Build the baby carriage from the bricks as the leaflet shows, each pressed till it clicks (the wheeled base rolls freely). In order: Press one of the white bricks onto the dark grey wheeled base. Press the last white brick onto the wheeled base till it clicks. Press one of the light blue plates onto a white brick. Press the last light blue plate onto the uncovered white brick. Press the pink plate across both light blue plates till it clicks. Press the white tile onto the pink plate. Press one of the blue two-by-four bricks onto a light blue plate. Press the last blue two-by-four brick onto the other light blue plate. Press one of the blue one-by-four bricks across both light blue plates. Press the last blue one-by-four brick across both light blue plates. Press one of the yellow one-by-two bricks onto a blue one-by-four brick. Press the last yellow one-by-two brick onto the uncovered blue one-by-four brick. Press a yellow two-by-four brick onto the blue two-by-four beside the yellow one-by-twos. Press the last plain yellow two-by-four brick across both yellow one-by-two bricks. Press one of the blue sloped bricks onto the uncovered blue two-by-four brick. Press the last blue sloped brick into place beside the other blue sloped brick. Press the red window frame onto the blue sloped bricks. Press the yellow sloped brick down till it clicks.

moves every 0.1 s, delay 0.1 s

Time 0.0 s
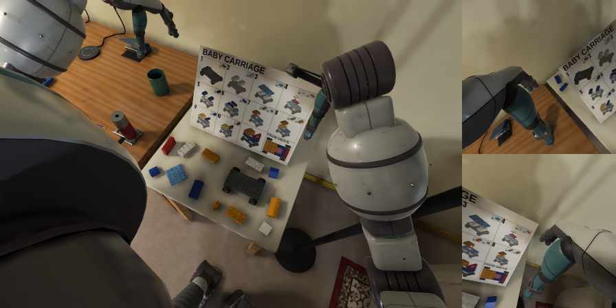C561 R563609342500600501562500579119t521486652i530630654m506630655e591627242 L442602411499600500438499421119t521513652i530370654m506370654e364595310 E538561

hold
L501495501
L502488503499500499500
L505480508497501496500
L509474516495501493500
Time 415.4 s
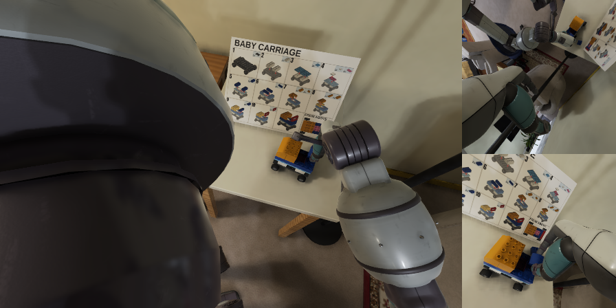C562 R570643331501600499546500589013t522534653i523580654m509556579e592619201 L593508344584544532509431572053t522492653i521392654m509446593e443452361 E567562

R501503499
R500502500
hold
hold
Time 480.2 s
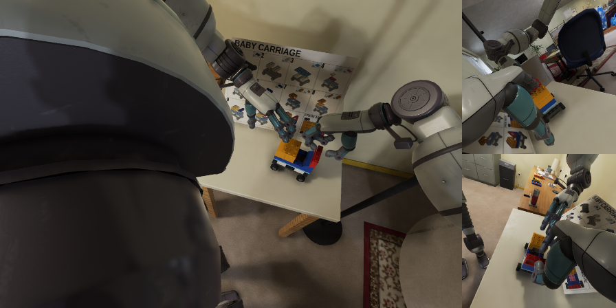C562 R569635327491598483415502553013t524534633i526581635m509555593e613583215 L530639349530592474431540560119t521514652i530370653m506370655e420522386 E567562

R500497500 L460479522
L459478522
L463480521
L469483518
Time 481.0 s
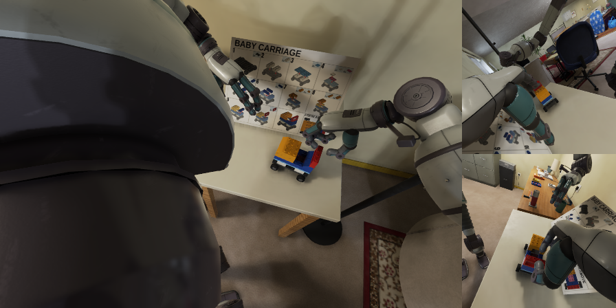C562 R569634327491598483415502553013t524534633i526581635m509555593e614583215 L505625363530592474431540560119t521514652i530370653m506370655e408499374 E567562

L500500500
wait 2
Rt500499502i499502503
Rt501493509i498511512
Rt501477519i496529519
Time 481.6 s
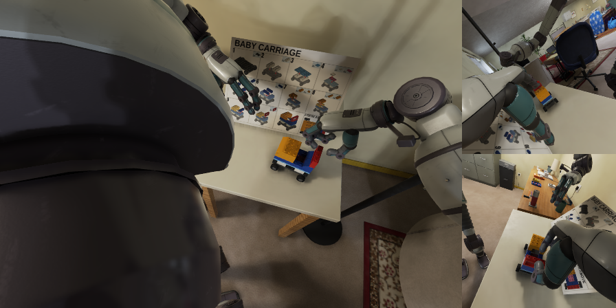C562 R569634327491598483415502553015t524534634i525583637m509555593e614583215 L505625363530592474431540560119t521514652i530370653m506370655e408499374 E567562

Rt500465518i497539514
Rt498464509i499532504
Rt498476500i500515499
Rt498489498i500507498
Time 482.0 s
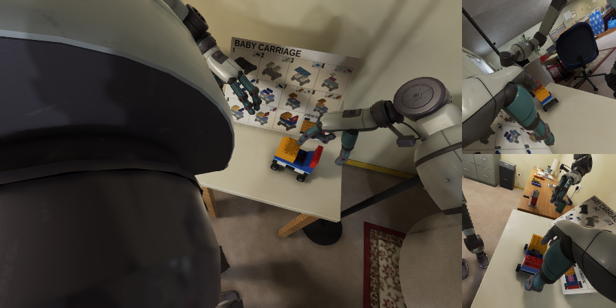C562 R569634327491598483415502553075t524495654i522625654m509555593e614583215 L505625363530592474431540560119t521514652i530370653m506370655e408499374 E567562

Rt498494498i500503499
Rt499497499
hold
Rt500499500
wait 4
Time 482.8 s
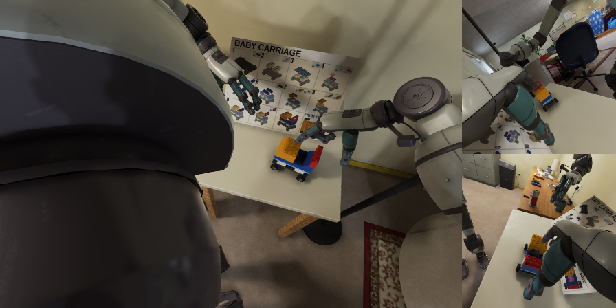C562 R569634327491598483415502553086t522486652i522629652m509555593e614583215 L505625363530592474431540560119t521514652i530370653m506370655e408499374 E567562

hold
R500491500500502500500t500507502i500493502
R499484500500504500500t500510502i500488502
R498482501501509499500t500509501 L500500500
R495487501502515499500t500506500i500493500
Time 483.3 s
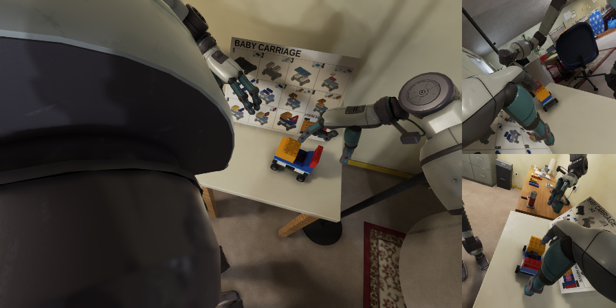C562 R569630327491598483417502556073t522494653i522620655m509555593e614581215 L505625363530592474431540560119t521514652i530370653m506370655e408499374 E567562

R494491502502518499500t500504500i500495500
R492493503502519499500t500505500i500494500e506498484
R490496503502519498500t500505500i500494500
R489498504502519497500t500505500i500494500
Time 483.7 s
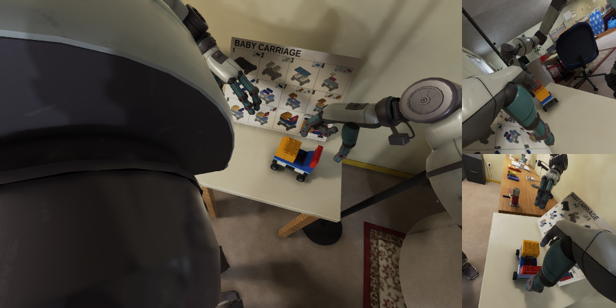C562 R566626329489599488435502576063t522500653i522612654m509555593e617580209 L505625363530592474431540560119t521514652i530370653m506370655e408498374 E567562

R489499504502519498500t500505500i500494500
R489499505502519498500t500504500i500494500
R489501505502519498500t500504500i500494500
R488502505502518497500t500504500i500494500
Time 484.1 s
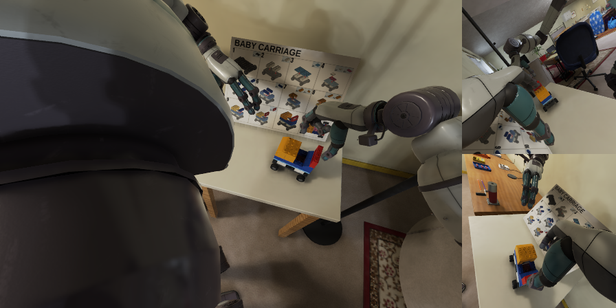C562 R561625331490599493458502591053t522506653i522605654m509555593e618580205 L505624363530592474431540560119t521514652i530370653m506370655e408498374 E567562

R488503504502518497500t500504500i500495500
R488503504501519497500t500505500i500495500
R489504505501519497500t500505500i500495500e494509506
R489504505501519497500t500505500i500495500e493510509
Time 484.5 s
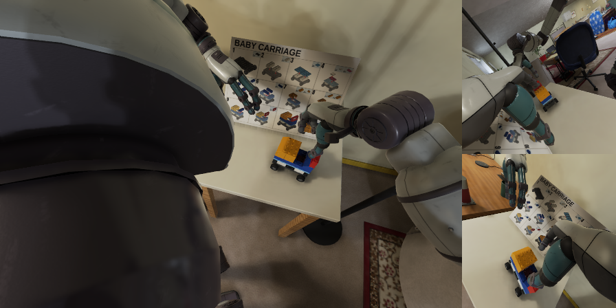C562 R557626333492600497484501599045t522511653i522598654m509555593e616584205 L505624363530592474431540560119t521514652i530370653m506370655e408498374 E567562

R489505505501519497500t500505500i500496500
R488506504500519497500t500505500i500496500
R489505505500518497500t499505500i500496500
R490506505500518497500t499504500i500496500
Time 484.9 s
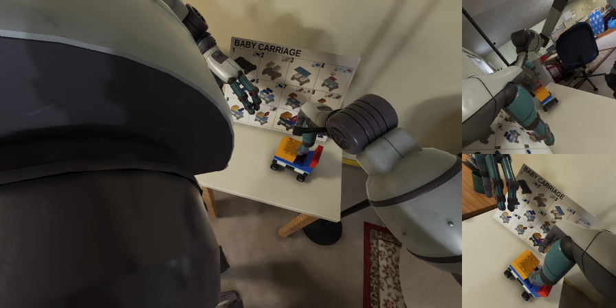C562 R552628335495600500512500599036t522517653i522593655m509555593e612589209 L505624363530592474431540560119t521514652i530370653m506370655e408498374 E567562

R491507504499519497500t499504500i500496500
R491508503499519497500t500505500i500496500
R492510503499515497500t500505500i500496500e487510518
R494512503499511497500t501505500i501496500e489507513
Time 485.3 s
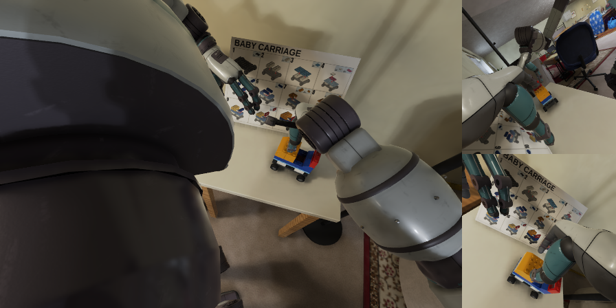C562 R548631337498600501538500593029t521522653i522588655m509555593e606596216 L505624363530592474431540560119t521514652i530370653m506370655e408498374 E567562

R497508502499506498500t500505500i500496500e493504508
R499503500t500505500i500496500e497502503
Rt500505500i500496500e500501501
Rt500505500i500496500
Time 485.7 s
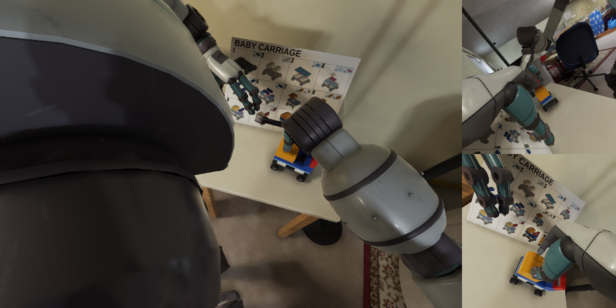C562 R547634337500600500545500589021t521528653i523583655m509555593e603598220 L505625363530592473431540560119t521514652i530370653m506370655e408499374 E567562

Rt500505500i500496500
Rt500505500i500496500
Rt500505500i501495500
Rt500505500i501495500
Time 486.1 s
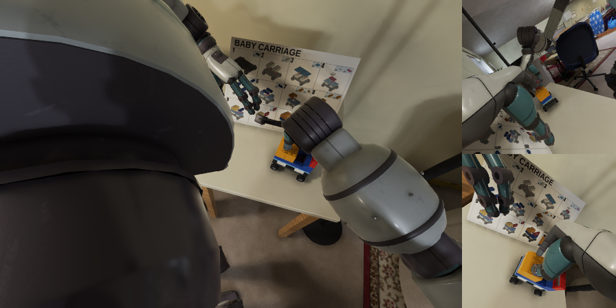C562 R547634337500600500544500590012t521534653i523579655m509555593e603598220 L505624363530592474431540560119t521514652i530370653m506370655e408498374 E567562

Rt500505500i501495500
Rt500505500i500496500
Rt500505500i500496500
Rt500505500i500495500
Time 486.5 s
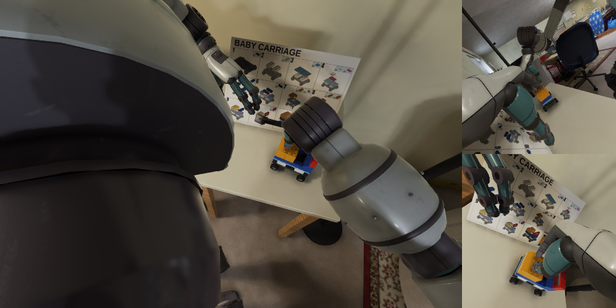C562 R547634337500600500544500590003t522540653i524573655m509555593e603598220 L505624363530592474431540560119t521514652i530370653m506370655e408498374 E567562

Rt500505500i501495500
Rt500505500i501495500
Rt500505500i501496500
Rt500505500i500497500
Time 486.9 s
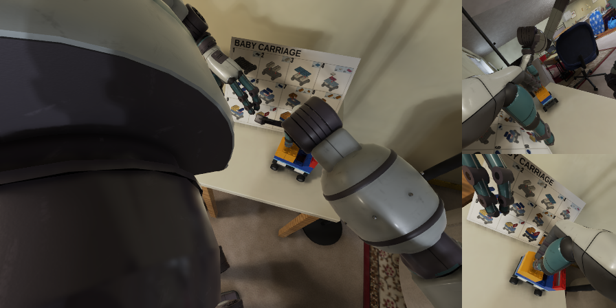C562 R547634337500600500544500590000t522546654i525567655m509555593e603598220 L505624363530592474431540560119t521514652i530370653m506370655e408498374 E567562

Rt500502500i500499500
Rt500507498i501492498m500500499
R500500500500502500500t501510497i502490497m500500496
R499501500501507500500t500506498i500497499
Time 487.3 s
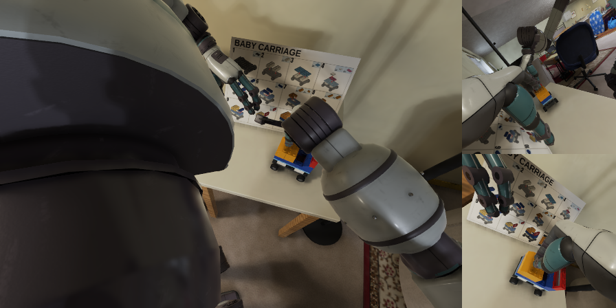C562 R547634337500600500545500590000t522548654i525564655m509555592e603598220 L505624363530592474431540560119t521514652i530370653m506370655e408498374 E567562

R498501500501512500500t500504499i499500500m500500497
R497501500500515500500t500503499i500501500m500499500
R497501500500516500500m500500502e488507513
R498504500500510500500i500499500
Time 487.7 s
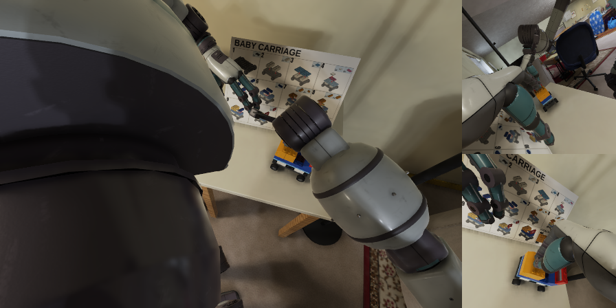C562 R547634337500600501560500580000t521548654i525564655m509554589e599601222 L505624363530592474431540560119t521514652i530370653m506370655e408498374 E567562

R499507500t500503499i500501500
R500508500m500500501
R500506500500500499500t500505499i501497499m500500499
R500505500t500505499m500500497
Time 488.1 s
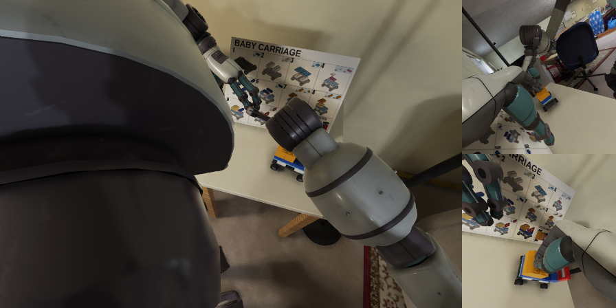C562 R546636337500600501564500577000t521549653i525566655m509555591e597603224 L505624363530592474431540560119t521514652i530370653m506370655e408498374 E567562

R500507499m500500496
R500509499m500500497
R501511499m500500498
Rt500504498
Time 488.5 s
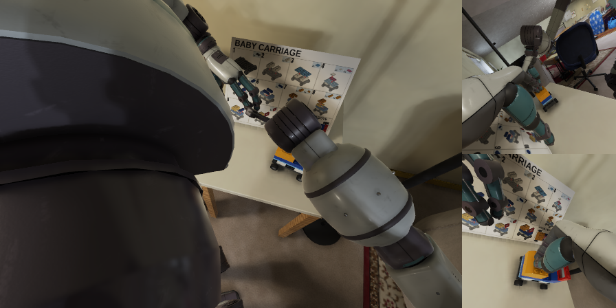C562 R546637338501600502564498577000t521549654i526565655m509555587e597603224 L505625363530592474431540560119t521514652i530370653m506370655e408499374 E567562

Rm500500499
hold
Rt500504499i500499500
hold
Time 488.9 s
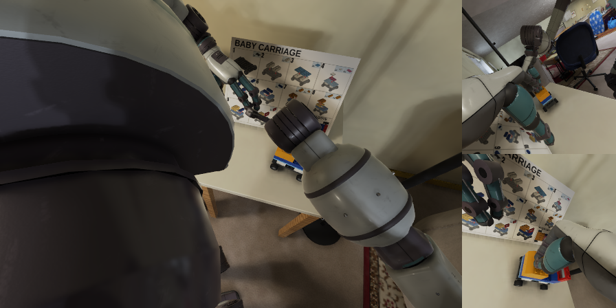C562 R546637338501600502564498577000t521548653i526564655m509555586e597604224 L505625363530592474431540560119t521514652i530370653m506370655e408499375 E567562

hold
Rt500504498
Ri500501500
Rt500503499m500500501
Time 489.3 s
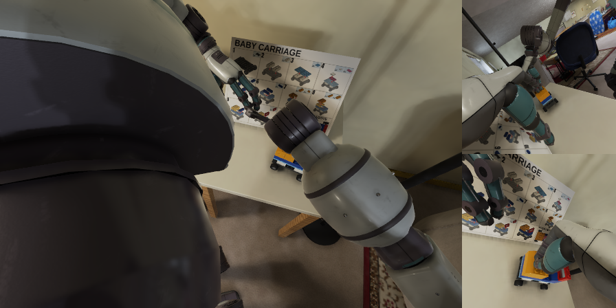C562 R546637338501600502564498577000t521548653i526564655m509555586e597604224 L505624363530592474431540560119t521514652i530370653m506370655e408499375 E567562

hold
Rt501507498i501499499m500500502
Rt501513496i501494497m500500501
R500511499t502518494i502488495m500500499
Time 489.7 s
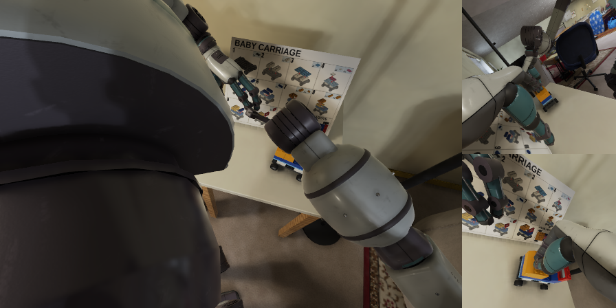C562 R546637338501600502564498577000t521547653i526562654m509555587e597604224 L505624363530592474431540560119t521514652i530370653m506370655e408499374 E567562

R500513499t502519494m500500497
R500514498t502517495m500500496
R500516497t503526490i503479490
R501517497t502512497i500495498
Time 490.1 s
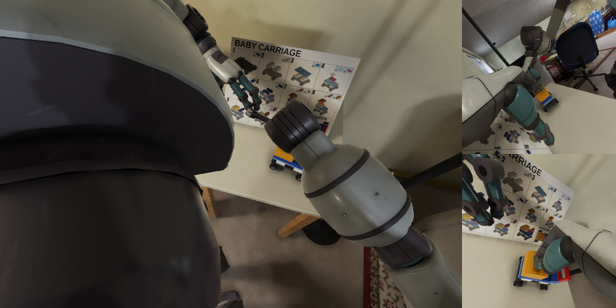C562 R546637338501600502564498577000t520548653i527561654m509555584e597604224 L505624363530592474431540560119t521514652i530370653m506370655e408499375 E567562

R501519498t504526490i504478490m500500499
Rt505527490m500501497
Rt505527490i504477490
Rm500501497
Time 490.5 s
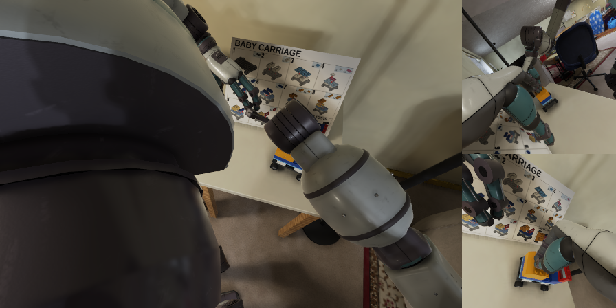C562 R547637339501600503564497577000t519548653i526561654m509555581e597604224 L505624363530592474431540560119t521514652i530370653m506370655e408499375 E567562

hold
hold
Rm500500499
hold
R501515498
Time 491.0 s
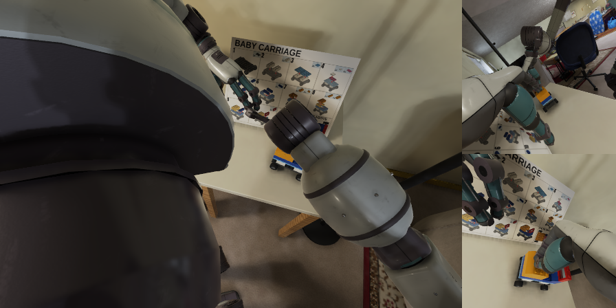C562 R546637338501600503564497577000t519548653i527560654m509556579e597604224 L505624363530592474431540560119t521514652i530370653m506370655e408499375 E567562

R501510498
R501506498
R501503498
R500502498t502502500i498504501m500500501e502497501
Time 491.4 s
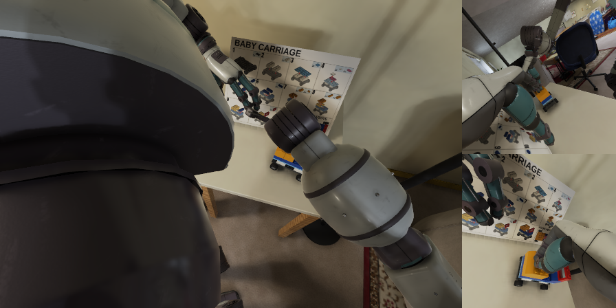C562 R546637338500600502564498576000t519549653i527561654m509556579e597604224 L505624363530592474431540560119t521514652i530370653m506370655e408498374 E567562

Rm500499506
Rm500498509
Rt504523492i503481492m500499506
Rt505524492i504480492m500500499
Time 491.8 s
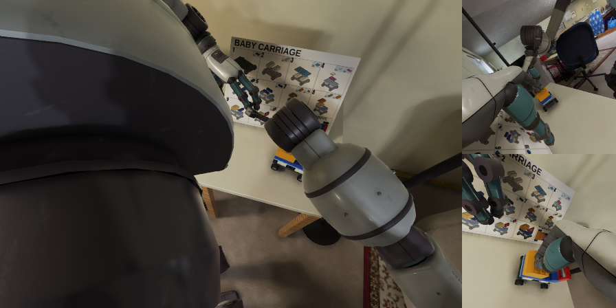C562 R546636337501600501564499577000t519548654i525564655m509555584e597603224 L505624363530592474431540560119t521514652i530370653m506370655e408498374 E567562

Rt504521492
Rt505517494i503484494m500500496
Rt504515495i502487495m500500498
Rt504513496i502488496m500501498
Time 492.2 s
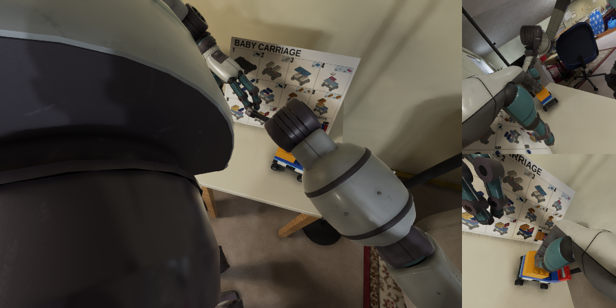C562 R546636337501600501564499577000t518551653i525564655m509555583e597603224 L505624363530592474431540560119t521514652i530370653m506370655e408498374 E567562

Rt503508497i501493498m500500496
Rt503503499i501499500m500500497
Rt502499500i500503501m500500502
Rt502500499i500504501m500500507
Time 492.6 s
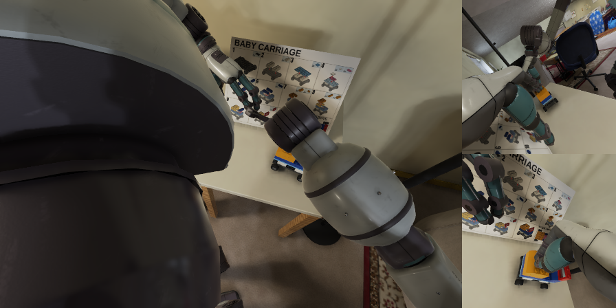C562 R546637337501600501564499577000t519549653i526563655m509555579e597603224 L505624363530592474431540560119t521514652i530370653m506370655e408498374 E567562

Rt502502499i500502501m500499509
Rt502504499i501501500m500500507
Rt502505499i501500500m500500503
Rm500500499
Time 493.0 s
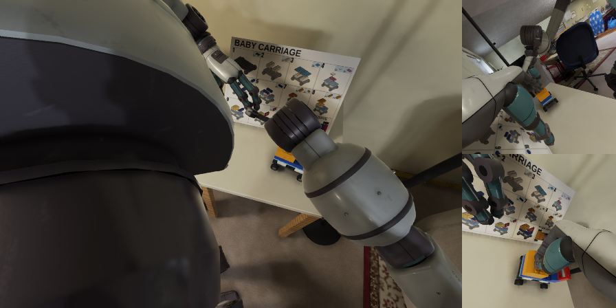C562 R546636337501600501564499577000t519548653i526564655m509554588e597603224 L505624363530592474431540560119t521514652i530370653m506370655e408498374 E567562

Rm500500498
Rm500500498
Rm500500498
R500499500t501498500i500505501m500500499
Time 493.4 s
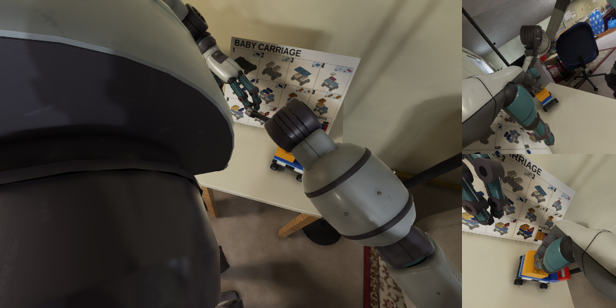C562 R546636337501600501564499577000t519549653i527564655m509554587e597603224 L505624363530592474431540560119t521514652i530370653m506370655e408498374 E567562

R501491500t501477502i498525504m500500502
R502484501499495500500t501462502i497545502m500500506
R503483502499488500500t501456500i496544499m500500506
R505487502499483499500t500467498e516481493
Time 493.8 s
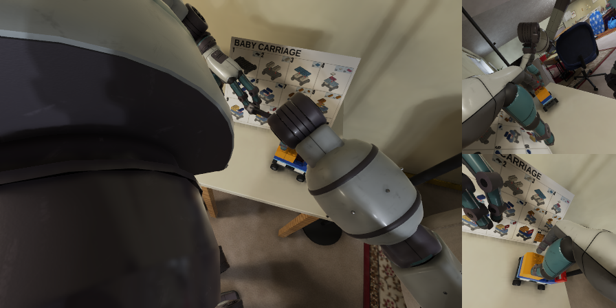C562 R547632337501600500561500580034t520521655i524598659m509554590e598602224 L505624363530592474431540560119t521514652i530370653m506370655e408498374 E567562

R506490502499481499500i498514497e517480491
R506492502499481499500e516481491
R506493503499481500500e515484491
R507493503499481500500t501500500e514484491
